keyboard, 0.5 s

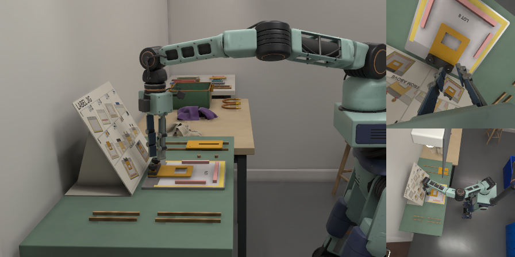R -118 426 1530, -1 100 0, 64 1 -77, 34. Base. Camera 514, 0 23 97, 100 2 0

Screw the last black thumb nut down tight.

> d33 r32 s3
